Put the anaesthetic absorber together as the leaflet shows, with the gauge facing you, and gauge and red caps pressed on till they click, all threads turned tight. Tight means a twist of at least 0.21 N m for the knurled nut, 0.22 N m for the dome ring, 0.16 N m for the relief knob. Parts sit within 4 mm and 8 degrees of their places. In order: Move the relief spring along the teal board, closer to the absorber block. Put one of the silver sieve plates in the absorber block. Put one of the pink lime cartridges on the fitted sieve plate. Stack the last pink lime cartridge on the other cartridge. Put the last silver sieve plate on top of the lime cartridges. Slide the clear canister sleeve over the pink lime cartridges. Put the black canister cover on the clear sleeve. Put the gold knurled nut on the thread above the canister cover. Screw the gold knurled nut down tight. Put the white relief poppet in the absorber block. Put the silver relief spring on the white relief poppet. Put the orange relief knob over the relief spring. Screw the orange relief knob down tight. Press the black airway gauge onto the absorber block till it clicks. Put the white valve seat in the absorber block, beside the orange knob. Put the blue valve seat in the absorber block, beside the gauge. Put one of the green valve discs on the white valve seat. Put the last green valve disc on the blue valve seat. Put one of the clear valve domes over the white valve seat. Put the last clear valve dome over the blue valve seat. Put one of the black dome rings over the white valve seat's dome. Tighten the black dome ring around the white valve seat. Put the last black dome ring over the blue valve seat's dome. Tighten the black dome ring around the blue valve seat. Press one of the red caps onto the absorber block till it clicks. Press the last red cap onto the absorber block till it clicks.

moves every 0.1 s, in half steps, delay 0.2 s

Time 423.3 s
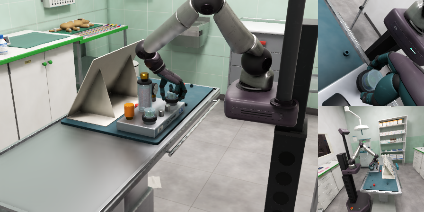C522 R515635617500600501599500489049t513514624i525578626m507579625r491540559l479539553e540531568

R503498501500548500500t504509499m499494499
R503498501500542500500t505513499i498494499m499492498r499501499l500501499
R503498501500538500500t506518498i498491499m499489498r499502499l500501499
R503498501498536501500t507520497i497490499m500488497
R500498500498526501500t509521497i497490499l500501499
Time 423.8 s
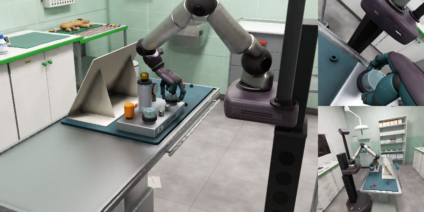C522 R515635617500600501592500460049t511515624i525578625m506580625r490541557l479540551e536532572

Rt510520497r500501499
Rt511519498m499489498
hold
Rt511518498m498490498
Rt511517498i498490499
R503500501t506508499i499495499m499495499
